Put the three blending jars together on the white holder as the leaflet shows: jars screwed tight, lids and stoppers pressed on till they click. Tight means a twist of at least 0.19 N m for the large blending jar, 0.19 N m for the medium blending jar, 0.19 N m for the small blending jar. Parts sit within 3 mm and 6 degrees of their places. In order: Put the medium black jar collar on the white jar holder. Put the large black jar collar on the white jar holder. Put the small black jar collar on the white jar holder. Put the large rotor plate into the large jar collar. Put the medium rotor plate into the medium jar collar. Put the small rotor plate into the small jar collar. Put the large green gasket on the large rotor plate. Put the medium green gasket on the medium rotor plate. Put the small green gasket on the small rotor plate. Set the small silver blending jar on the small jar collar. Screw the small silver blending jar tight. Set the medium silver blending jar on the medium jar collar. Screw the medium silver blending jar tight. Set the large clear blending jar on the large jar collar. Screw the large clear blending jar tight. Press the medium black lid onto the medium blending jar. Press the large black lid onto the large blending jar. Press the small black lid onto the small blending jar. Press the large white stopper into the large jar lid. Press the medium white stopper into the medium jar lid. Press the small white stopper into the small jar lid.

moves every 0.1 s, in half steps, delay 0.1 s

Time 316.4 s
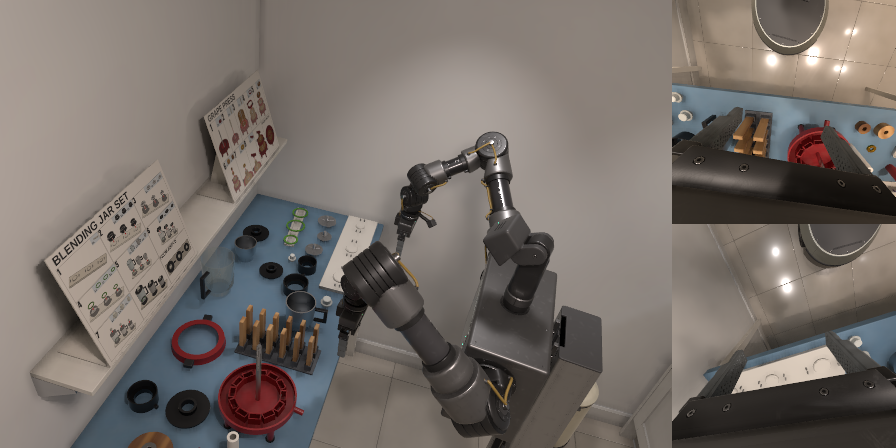C536 R589791618500600500463500407110e642689619 L536775490500600500463500407110e535666438

L497486476
hold
hold
hold
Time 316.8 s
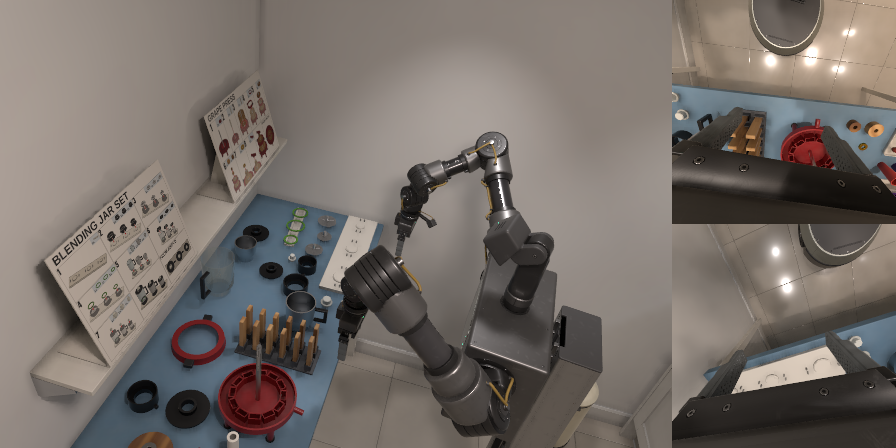C536 R589791618500600500463500407110e642689619 L536773487500600500463500407110e535665435

hold
B502500503
B509500514
B520501529
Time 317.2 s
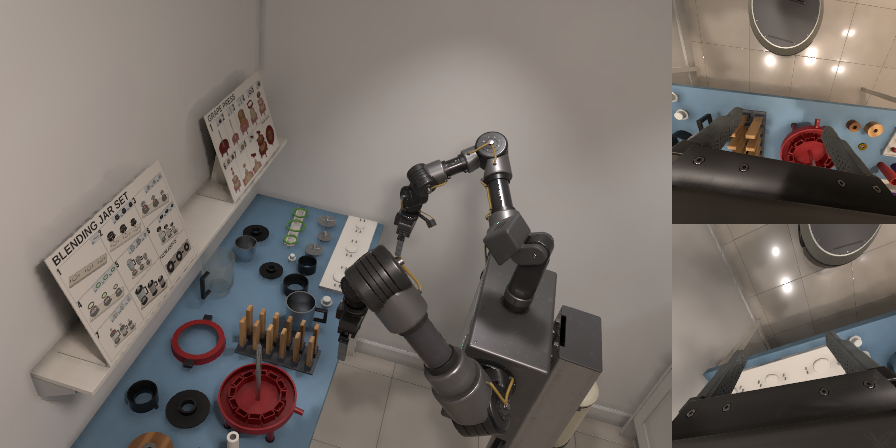C536 R587790618500600500464500407110e639689619 L535772486500600500464500407110e534665434

R492502500 L494502500 B531501544
R485502500 L488504498 B539502556
R486502498 B545503565
B551503575
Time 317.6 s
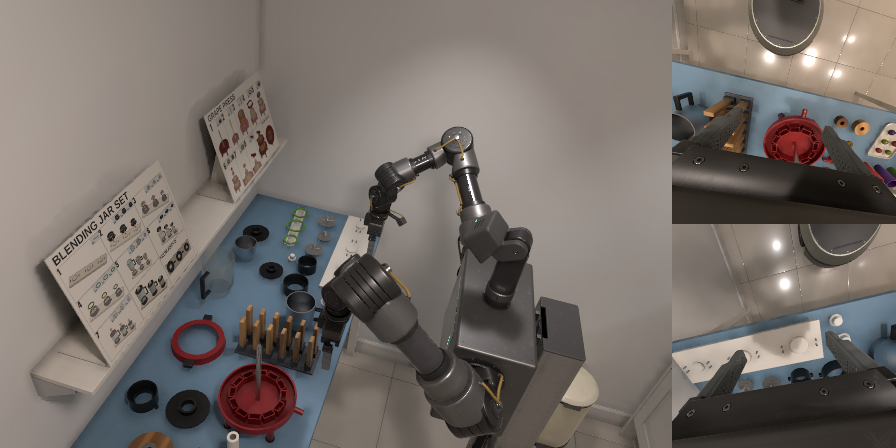C536 R549791613500600500479500402110e601689622 L518773475500600500479500402110e526665423

R497498495 B553503574
B553504576
L499500497 B549503572
B545503565
